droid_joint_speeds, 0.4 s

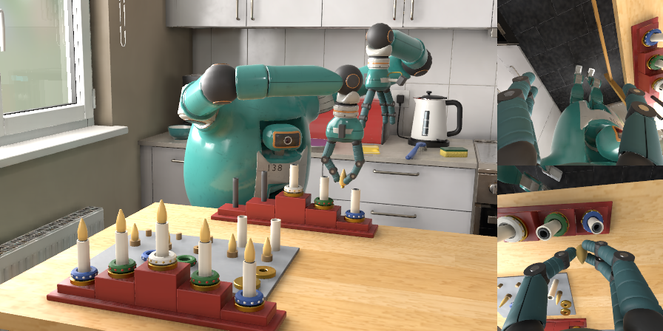R joints 106 51 -77 94 -75 91 -148, 472 -100 146, -1 0 -100, 84 54 -1, 8, tips 0 -13 146, 12 11 147, -12 12 147. L joints 111 69 -62 117 -62 101 -1, 350 155 251, 1 0 -100, 19 -98 0, 126, tips 0 75 145, 12 -74 147, -12 -74 147. Torso joints 475. Base. Camera 1485 -1167 467, -78 60 -20, 61 79 1

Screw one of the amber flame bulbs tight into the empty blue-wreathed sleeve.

[0.02, -0.26, 0.02, -0.21, -0.03, 0.02, -0.33, 1.00, 0.000, 0.000, 0.000, 0.000, 0.000, 0.000, 0.000, 0.000, 0.000, 0.00, 0.00, 0.00, 0.00, 0.00, 0.00, 0.00, 0.00, 0.000, 0.000, 0.000, 0.000, 0.000, 0.000, 0.000, 0.000, 0.000, 0.000, 0.000, 0.000, 0.000]
